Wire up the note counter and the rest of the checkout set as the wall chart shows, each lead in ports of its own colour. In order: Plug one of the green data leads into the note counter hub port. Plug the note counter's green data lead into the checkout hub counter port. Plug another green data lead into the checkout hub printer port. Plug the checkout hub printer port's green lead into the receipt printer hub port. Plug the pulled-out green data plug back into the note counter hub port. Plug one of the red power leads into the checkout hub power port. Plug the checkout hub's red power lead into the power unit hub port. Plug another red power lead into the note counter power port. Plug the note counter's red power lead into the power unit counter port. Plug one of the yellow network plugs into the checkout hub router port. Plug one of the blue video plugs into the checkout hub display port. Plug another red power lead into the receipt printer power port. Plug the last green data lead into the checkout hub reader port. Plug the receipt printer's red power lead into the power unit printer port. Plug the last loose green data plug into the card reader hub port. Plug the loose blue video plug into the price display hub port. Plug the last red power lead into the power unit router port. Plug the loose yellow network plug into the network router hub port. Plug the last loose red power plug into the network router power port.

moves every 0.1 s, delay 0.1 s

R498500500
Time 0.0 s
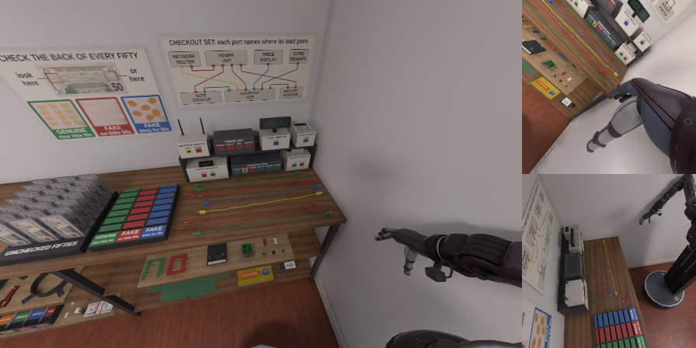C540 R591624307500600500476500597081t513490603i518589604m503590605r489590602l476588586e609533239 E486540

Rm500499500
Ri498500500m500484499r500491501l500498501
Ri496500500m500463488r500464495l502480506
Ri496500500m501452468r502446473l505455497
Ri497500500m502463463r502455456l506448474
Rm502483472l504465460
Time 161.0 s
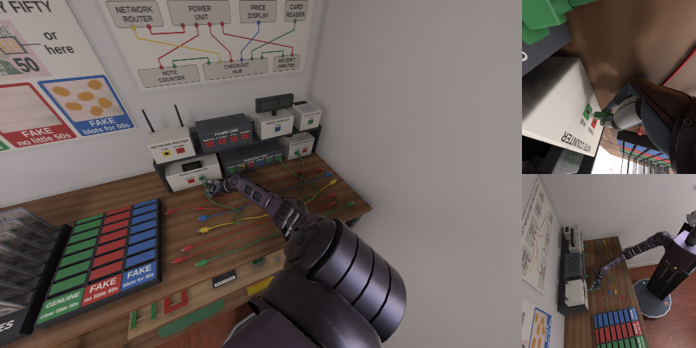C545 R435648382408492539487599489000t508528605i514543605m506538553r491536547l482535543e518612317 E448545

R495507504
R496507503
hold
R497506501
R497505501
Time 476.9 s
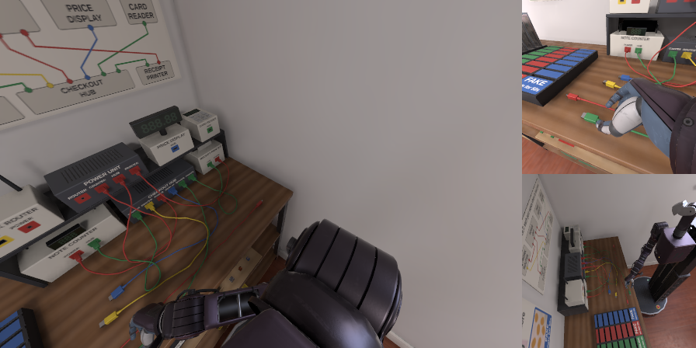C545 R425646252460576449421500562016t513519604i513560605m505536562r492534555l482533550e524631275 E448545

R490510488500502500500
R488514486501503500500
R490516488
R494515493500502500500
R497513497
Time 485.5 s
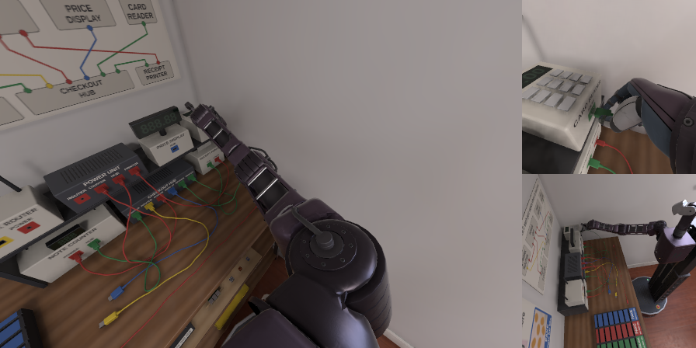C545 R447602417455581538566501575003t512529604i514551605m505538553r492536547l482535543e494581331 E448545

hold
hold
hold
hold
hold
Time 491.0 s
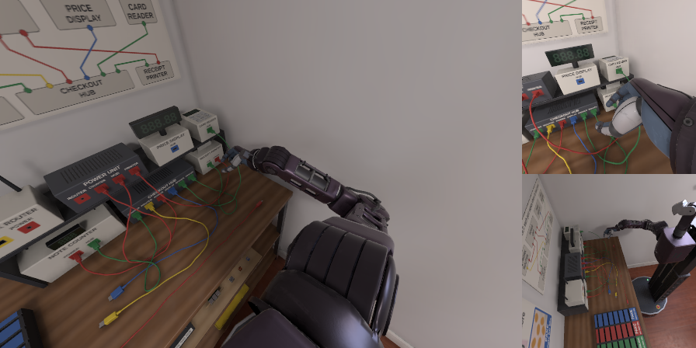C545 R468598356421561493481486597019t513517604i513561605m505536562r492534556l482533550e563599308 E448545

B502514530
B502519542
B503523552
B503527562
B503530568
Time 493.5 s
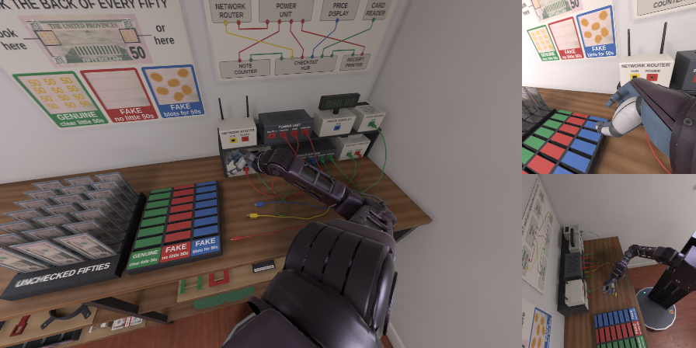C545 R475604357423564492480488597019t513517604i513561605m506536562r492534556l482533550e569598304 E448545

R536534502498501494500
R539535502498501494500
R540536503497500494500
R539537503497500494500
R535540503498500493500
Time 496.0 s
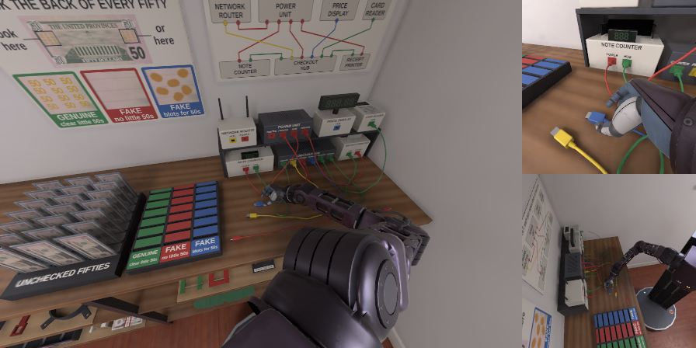C545 R500650358437577488481500598019t513517604i513561605m506536562r492534556l482533550e574600292 E448545

R496511499
R498506499
hold
R499502499500500499500t499500500
hold
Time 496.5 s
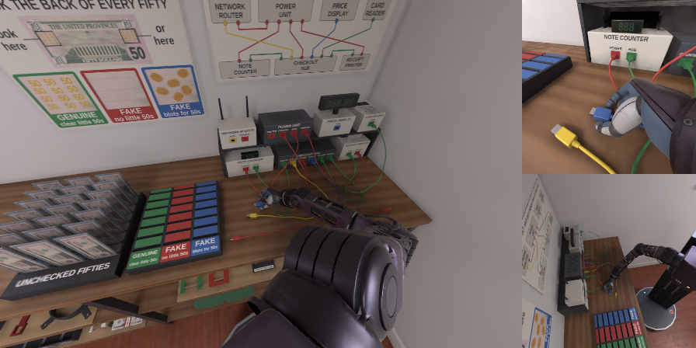C545 R498654358437577488482500598019t513517604i513561605m505536562r492534556l482533550e573602292 E448545

Ri499501500
Rt499504500i499496500
hold
hold
Rt499504500i500495500
Rt499504500i500494500
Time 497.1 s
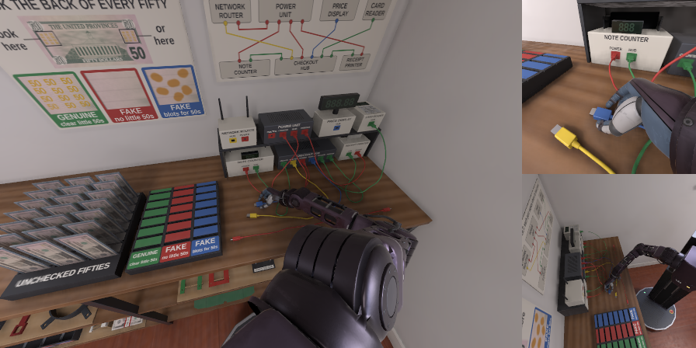C545 R498654358437577488482500598015t513520604i513560606m506536562r492534556l482533550e573602292 E448545

hold
Rt499504500i500493499
Rt499504500i500492499
hold
Rt500505498i501494498
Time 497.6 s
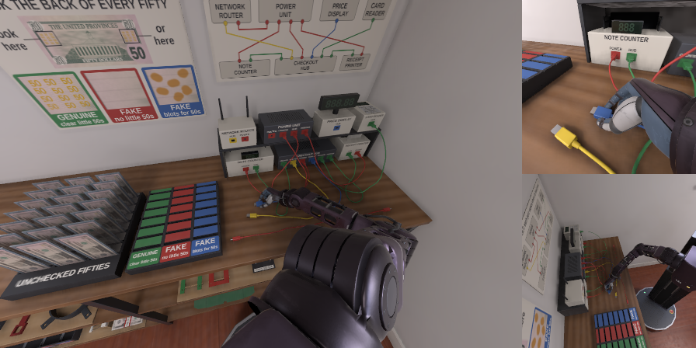C545 R498654358437577488482500598009t513524605i513555606m506536562r492534556l482533550e573602292 E448545

Rt501517494i503482493m500500498r500500498l501500499
Rt503528488i505472487m500500497l501500498
Rt503531486i506471486r500500497
Rm500500497l501500498
Ri505472486m500500497r500500498l500500498
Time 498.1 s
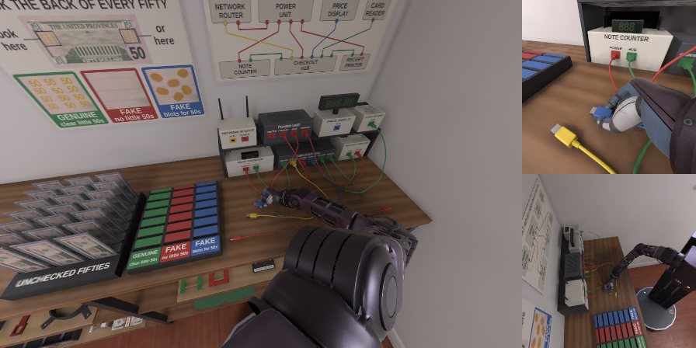C545 R498654358437577488482500598007t514525604i513552605m506536559r492534553l482533548e573602292 E448545

Rr500500498
Rm500500497r500500498l500500498
hold
R499500499t502530486m500500498r500500498l500501498
R499493499
R498484497m500501498r500500498l500501498
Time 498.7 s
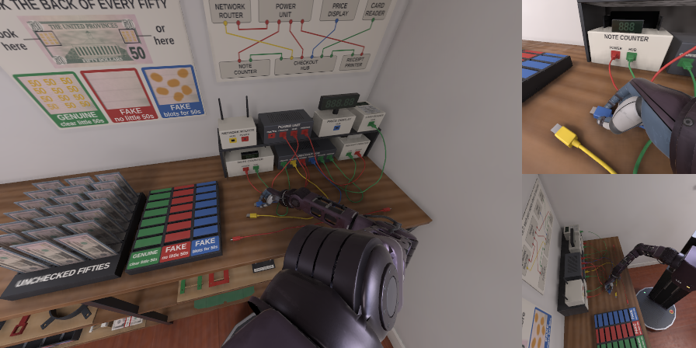C545 R499653358437577488482501598006t513526604i513553605m506537555r492534550l482534544e573602292 E448545

R494478489500502500500t502523491i504478491r500501498
R490477480500505500500t501514495i502486495m500501498
R489480472500507500500t502515495i503485495l500501499
R491485466500507500500t502518493i503482493r500501499
R496487464500507500500t503522492i504479491
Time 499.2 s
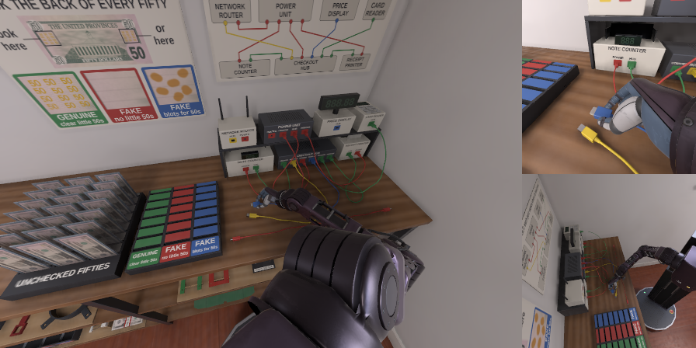C545 R495643347437577493490501600008t513525604i513553605m506538552r492535548l482535543e572609278 E448545

R500487464500508500500t502525490i504476489
R504487465500508500500t503527488i505473487r499501500
R508486466500508500500t504530486i502471485
R511486467500508500500
R513487470500507500500t507530486
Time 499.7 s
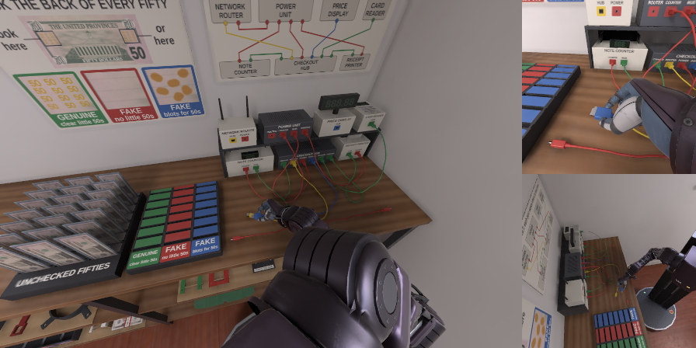C545 R498636330436577503506500600007t511526604i514553605m506538552r491536547l482535543e570612255 E448545

R509492480500504500500
R503497492
R499500499t505527489i504474488
Rt503519493i502482493r500501499
Rt503514496i501487496
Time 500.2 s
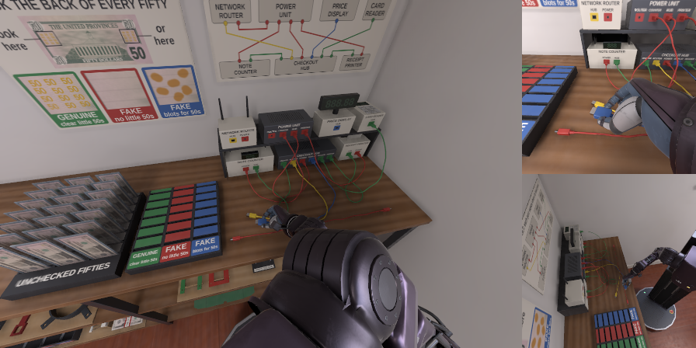C545 R501634325436577506509500600007t513526604i513553605m506538552r491536547l482535543e570610248 E448545

hold
Rt502514496
hold
hold
hold
R508494505502496502500
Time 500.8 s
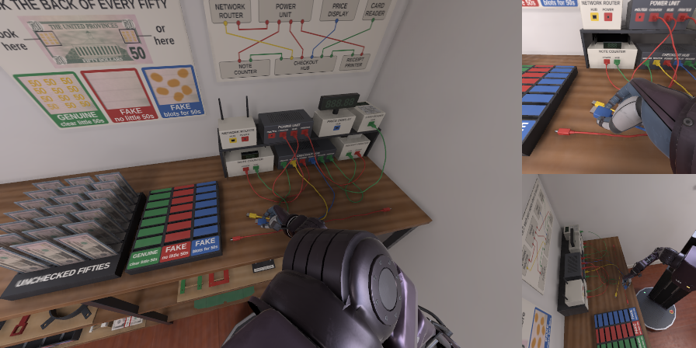C545 R501634325436577506509500600008t515525604i513554605m506538552r491537547l482535542e570610248 E448545

R517487510504491505500
R525482514505488507500t500514495e541453518
R529478517506489507500e536452516
R531475518504500504500t500517494i503483493e516475500
R531475517501512502500t500520493i504479492e494506483
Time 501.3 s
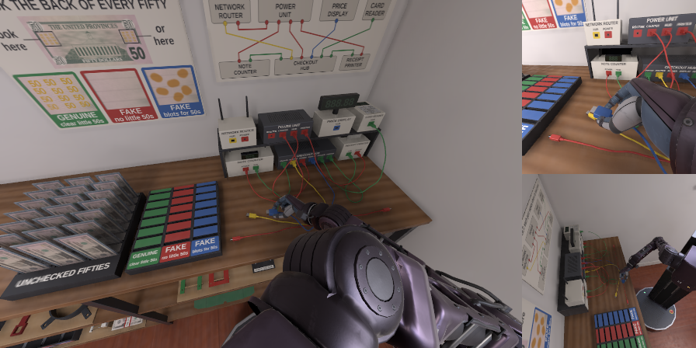C545 R514624332429571502496493600007t514526604i513554605m506538552r491537547l482535542e586592253 E448545

R530476516499518500500t501523491i505477490e480525479
R531477516498519499500t501526489i504474488e476531486
R534478518498520499500t503528487i505472486e476531495
R536480518498520500500t503530486i506471485e485520503
R536480519498519500500t503529486e497507510
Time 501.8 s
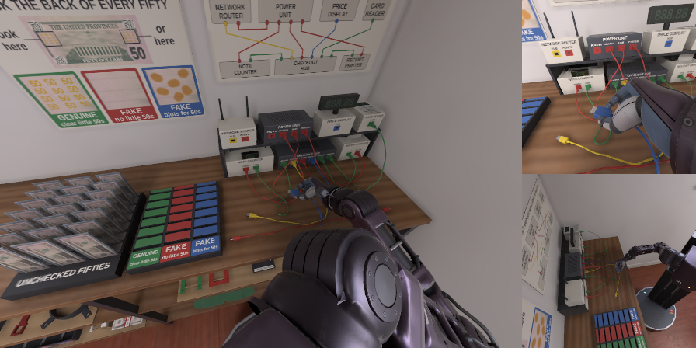C545 R532612342433571524529495596007t514526604i513553605m506538552r491537547l482535542e577604248 E448545

R537480521498519499500
R536480525498520499500
R535479529498520499500
R535481531499519499500e511490530
R535483532499519499500e511486530
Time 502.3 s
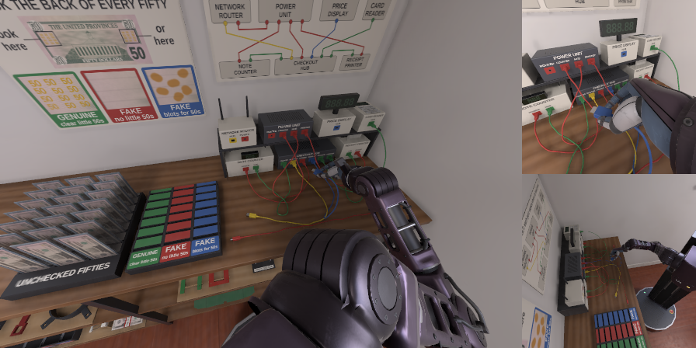C545 R552601356445572542559498581006t514526604i513553605m506538552r491537547l482535542e580602260 E448545

R537487532498519499500e507489531
R539491533498519499500e504492531
R541496533499518499500e502493529
R541500532499518499500e500493528
R540502533499517499500e499493529
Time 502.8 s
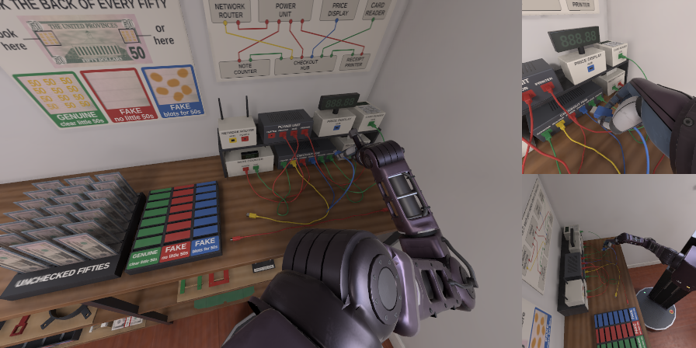C545 R574597373461574555581500558006t514526604i513553605m506538552r491537547l482535542e583597275 E448545

R538504535499517499500e497492532
R532507539498516499500e494491537
R524509544498515499500e491488542
R510510548499515499500e487486547
R499510550499514498500
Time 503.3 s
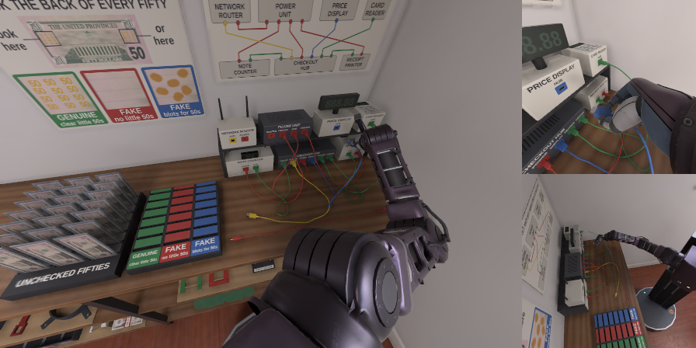C545 R589601394476576561594502534006t514526604i513553605m506538552r491537547l482535542e579591295 E448545

R493506546499512498500
R492502539499510498500
R493500529500507499500
R494499520
R496499510
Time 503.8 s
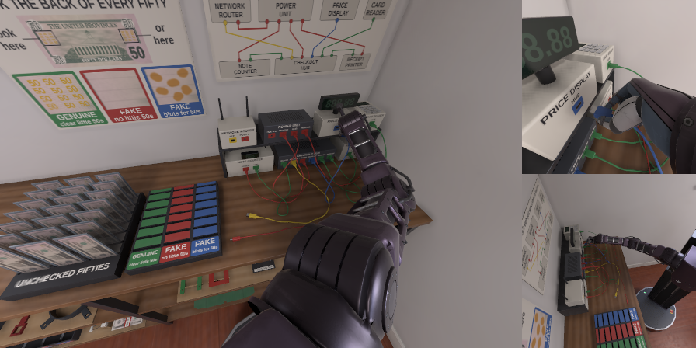C545 R587603413486577563598501520006t514526604i513553605m506538552r491537547l482535542e571582313 E448545

Rt501525489i505473487
Rt500517494i503480493
Rt499512496i502485495
Rt500512496
Rt501513496
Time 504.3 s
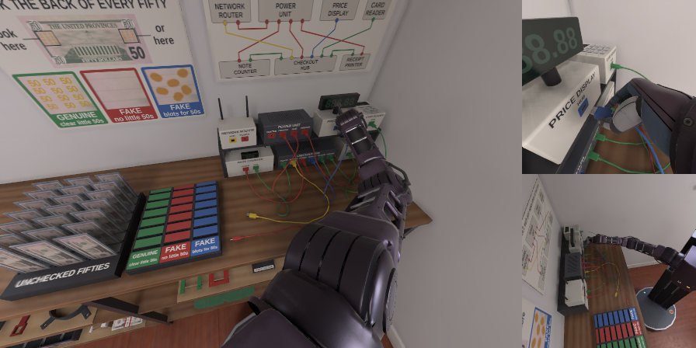C545 R587603414487577563598501520008t512525604i513554605m506538552r491537547l482535542e571582314 E448545

hold
hold
hold
R498497503497499497500
R498494507494499495500
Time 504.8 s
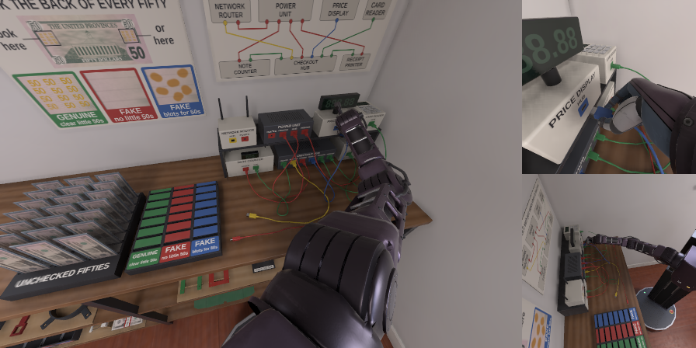C545 R587603414487578562598500520008t512525604i513553605m506538552r491537547l482535542e570581314 E448545

R498495508495499496500
R498497506498500498500
R498499504
R498498503
R498499503500501500500
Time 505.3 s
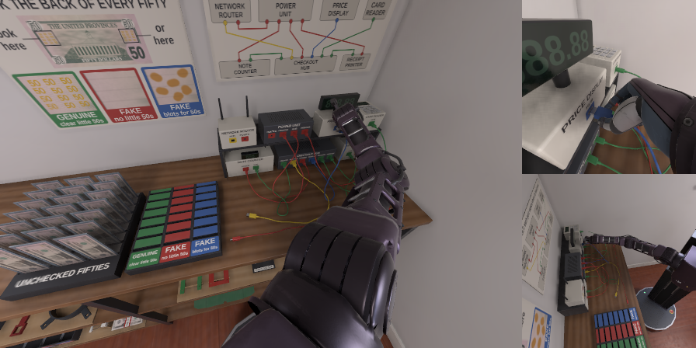C545 R586602418490581558598497521008t512525604i513553605m506538552r491537547l482535542e568576319 E448545

R498499502500501501500
R498499501500501501500
R497500501500502501500t503516495
R497500501499502501500t503519494i503481493
R497499501t504522492i504478491
